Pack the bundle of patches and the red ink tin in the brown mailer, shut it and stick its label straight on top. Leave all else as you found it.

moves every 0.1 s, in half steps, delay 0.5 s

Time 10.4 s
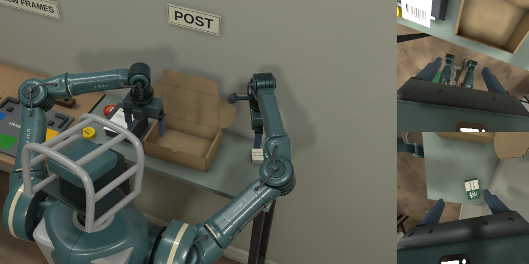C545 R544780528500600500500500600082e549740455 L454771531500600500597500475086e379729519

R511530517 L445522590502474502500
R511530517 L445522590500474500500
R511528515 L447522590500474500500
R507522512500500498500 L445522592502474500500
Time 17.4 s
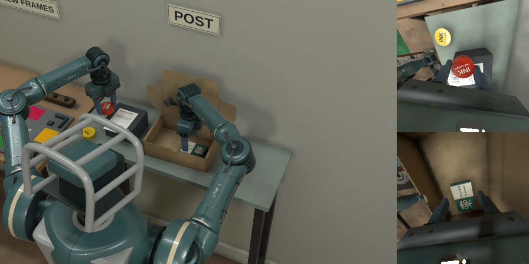C545 R490798543500600500536500593068e527743475 L423788568500600500569500572050e366739521

R586474473515506533496 L597510463500480500500
R585474482515506533496 L594524467500480498500
R577474508512506527496e522516472 L574550476500480498500e562516497
R564478547507504516500e484500525 L543582491500482500500e538528503
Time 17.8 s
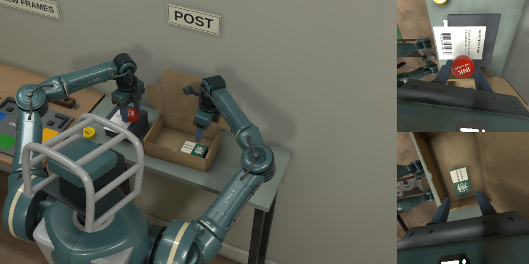C545 R505787538480597510540499592058e546745460 L445787559499600500557500582050e382736523

R543484567502504506500 L518592505500486500500
R522492558 L504582506500492498500
R511496535 L500554504
R503498516 L498530502
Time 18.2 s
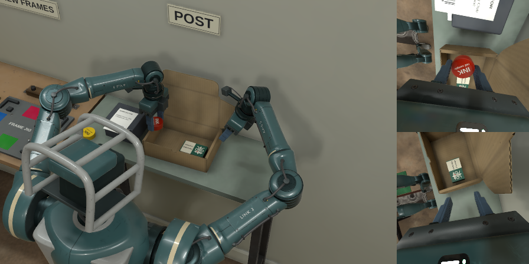C545 R524781533457588523544498590050e557750448 L466791551500600500544500590050e399738522

L500514500500500500516
hold
L500500500
hold
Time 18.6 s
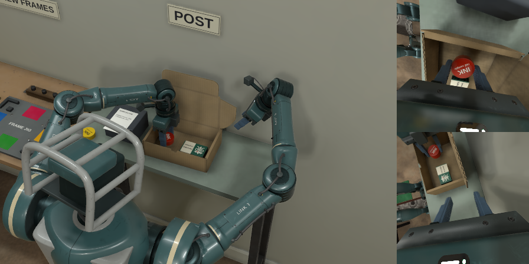C545 R532778545453585525546499589050e548749459 L470809551500600500536500593050e401746524

hold
hold
hold
hold
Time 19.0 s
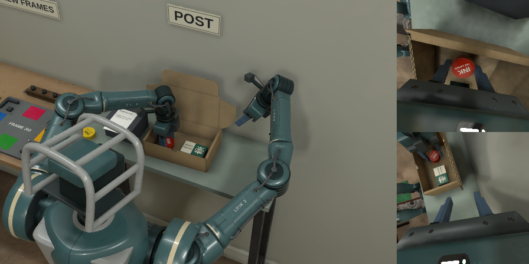C545 R533778546454585525546499589050e548749460 L470812551500600500536500593066e401747524

L500490500
L500472500
L498444500
L496414502
L484408507498498494496
L469424512495498484500
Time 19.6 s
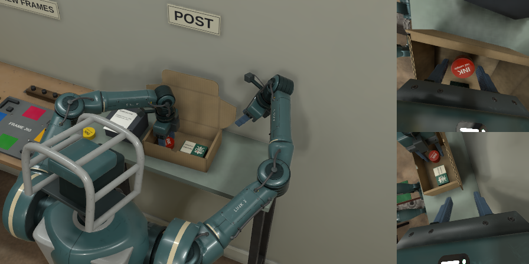C545 R533778547454585525546499589050e548749460 L470811551500600500536500593066e401746524

L449448522492498475496
L436464529489496467500
L430470531487496465496e392514504
L428474533487496465500e400518498
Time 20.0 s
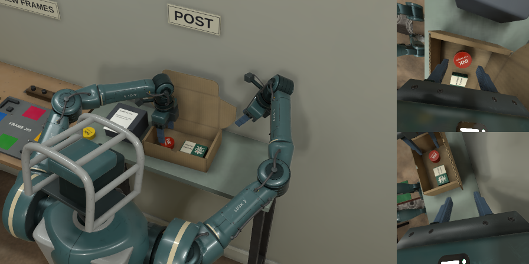C545 R533778546454585526546499589050e548749460 L468793552504600499535500594062e399740522

L434474535489496465496
L443474538489496465500
L464474553492496471500
L492478575495496482500
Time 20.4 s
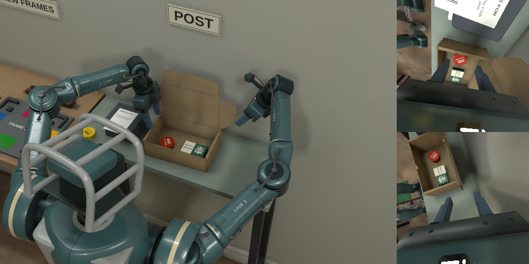C545 R533778547454585525546499589050e548749460 L454785559528596491533499595055e378740524

L514484577
L520492559500498500500
L517494535
L509498515
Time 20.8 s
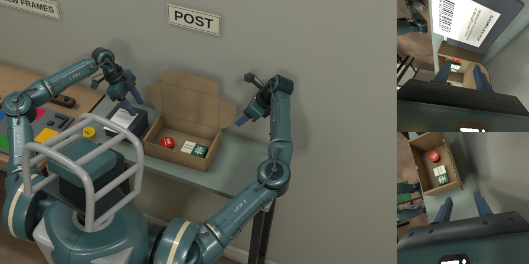C545 R532778546454585525546499589050e548749460 L444780567549586487530498596051e364746523

hold
hold
hold
hold
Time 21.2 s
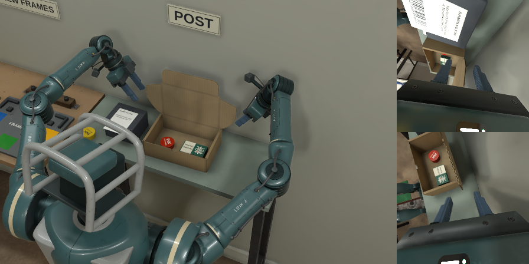C545 R533778546454585525546499589050e548749460 L447777580551585486528499596051e378747526

R492502503500502500505 L508502495500496500504
R482506505500504500500 L519504491498492500500
R471508510500506502500 L533506485498486500500
R465510513500508502500 L541508485500482500500
R469508512500506500500 L535508487500486500500
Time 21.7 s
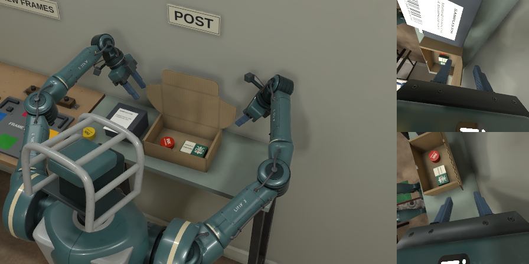C545 R533778546454585525546499589050e548749460 L447778580551585486528498596051e379747526

R479506508500504500460 L523506490500490500460
R488502503500504500460 L512504493500494500460
R496500498500502500460 L502500496500498498460
R500500498500500500463 L498498498500500498465
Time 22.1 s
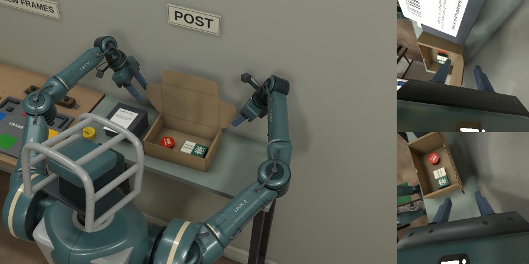C545 R528780548454585527550499587055e548750460 L452779578552585490520499598055e378746526

R500500498 L500500498
R500500498
L500500496
R498500498
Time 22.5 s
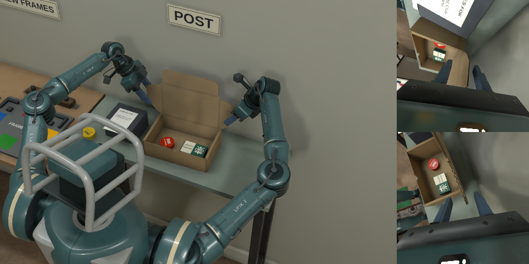C545 R524781549455585529552499585038e548750460 L457780576553585494514499599036e377746526

hold
hold
hold
R500500500500500500497 L500500500500500500497
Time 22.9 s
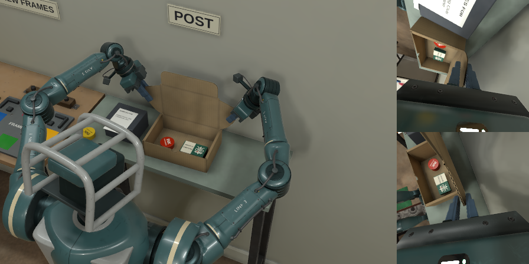C545 R524781549455585528552499585009e548750460 L456780576553585493514499599009e376746526

hold
R500500500500500500497
L500500500500500502497
hold
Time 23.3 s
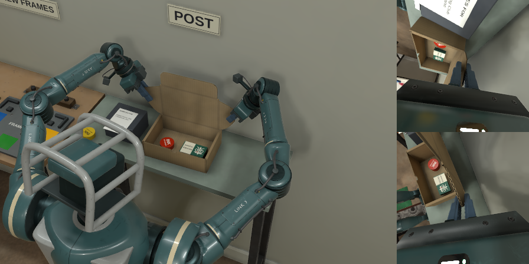C545 R523781549455585529552499585009e549750459 L456780576553585493514499599009e376746526

hold
R500500500500504500505 L500500500500496500505
R498500498500510500500 L500500496498490500500
R496500494500520500500 L500500494498480500500
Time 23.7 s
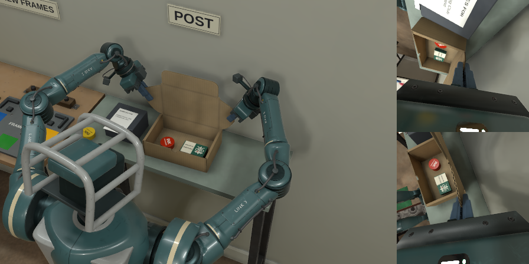C545 R523781549455585528552499585002e549750459 L456780576553585493514499599003e376746526

R493498492500530500500 L499500490498472500500e469480488
R491498491500534500500 L499500488498466500500e467478486
R491498491500536502500 L501500486498462500500
R491498493500538502500 L501500486498462500500
R489498493500538502500 L503502488498464500500
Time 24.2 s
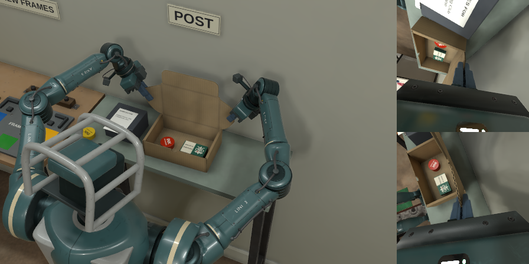C545 R523781548457585530557499582002e550750457 L456780575553585496509499600002e374746525

R487498493500538502500e506478477 L503502488498464502500
R488498495500538502500e501474484 L503502488498464502500
R488498495500536502500 L505502488498464502500
R486498495500536502500 L505502490498462502500
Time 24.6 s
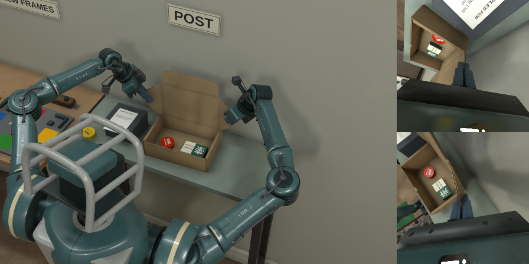C545 R521781546466585541576499565002e554748450 L457779573553584510483499599002e367741522

R486498497500538502500 L507502489498462502500
R486498497500538502500 L507502489498464502500
R486500499500536502500 L507502489498464502500
R486498499500536502500 L509502489498464502500
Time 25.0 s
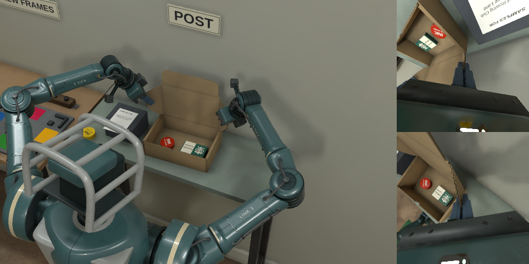C545 R519781545479585549591499541002e555743447 L457779570549584524457500590002e365735520

R486498501500536502500 L509502491498464502500
R484498501500538502500 L510502493498464502500e539468487
R484500503500538502500 L510502493498464502500
R484500503500536502500 L512504493498464502500
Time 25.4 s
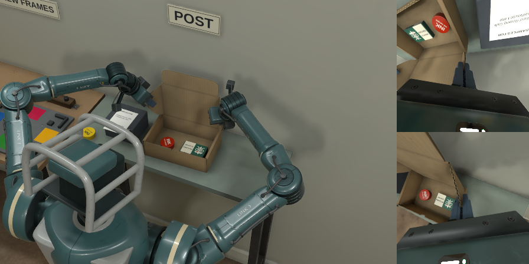C545 R516781544494585553599499513002e552738448 L459779568540584536434500575002e369729517

R486502503502534502500 L512504493500466500500
R486502501506532502500 L510506493504468500500
R488506495514522499500e486482501 L505510490512478495500
R491512487524510494500 L497516484523490492500
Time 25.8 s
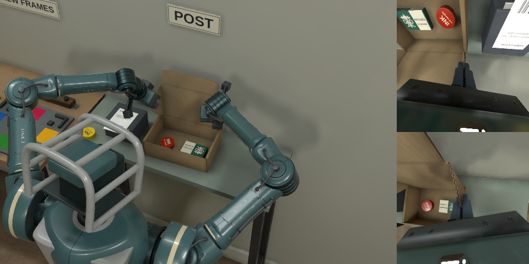C545 R514781544509585552599499484002e547733452 L461779566529584545416500554002e376722515

R493516481531502490500 L492520479529498490500e482496497
R493518481533498489500 L491522481531502490500e473520514
R493520482533498489500 L491524483531502490500e481526519
R495522482533500489500 L493526484531500490500e495522516
